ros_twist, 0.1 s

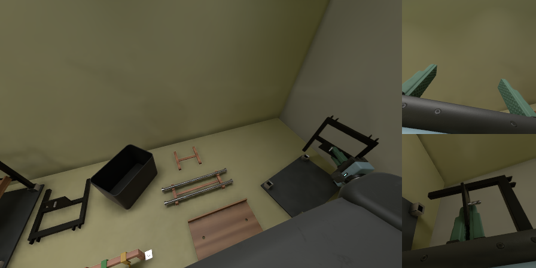R 357 -642 162, 94 -34 -2, -1 -9 100, 5. L 405 402 619, 99 -12 -7, -14 -92 -37, 110. Base. Head -20 44. Camera 160 -28 637, 68 -25 -70, -34 -94 0

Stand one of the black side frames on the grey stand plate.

right_twist: {linear: {x: -0.039, y: -0.009, z: -0.039}, angular: {x: -0.32, y: 0.01, z: -0.09}}
right_gripper: {position: 0.000}
left_twist: {linear: {x: 0.000, y: 0.000, z: 0.000}, angular: {x: 0.00, y: 0.00, z: 0.00}}
left_gripper: {position: 0.110}
cmd_vel: {linear: {x: 0.000, y: 0.000}, angular: {z: 0.00}}
head: {pan: 0.00, tilt: 0.00}
